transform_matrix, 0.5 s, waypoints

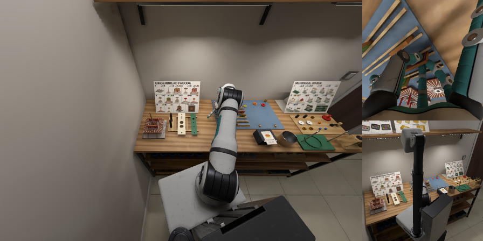R 584 -437 911, -12 -8 -99, 93 -35 -9, 11, tips 0 -14 146, 113 -37 129, 8 12 147, -8 10 147, -110 -36 131. Base. Camera 14 158 1761, 58 -22 -79, -35 -94 0
matrix: 0.343 0.931 -0.123 0.584 0.931 -0.354 -0.084 -0.437 -0.122 -0.086 -0.989 0.911; gripper: 0.011; thumb: 0.000 -0.014 0.146; index: 0.113 -0.037 0.129; middle: 0.008 0.012 0.147; ring: -0.008 0.010 0.147; little: -0.110 -0.036 0.131
base: 0.000 0.000 0.000

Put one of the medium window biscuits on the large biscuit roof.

matrix: 0.343 0.931 -0.123 0.584 0.931 -0.354 -0.083 -0.437 -0.121 -0.086 -0.989 0.911; gripper: 0.000; thumb: 0.000 -0.007 0.144; index: 0.112 -0.037 0.130; middle: 0.002 0.003 0.145; ring: -0.003 0.004 0.144; little: -0.112 -0.036 0.130
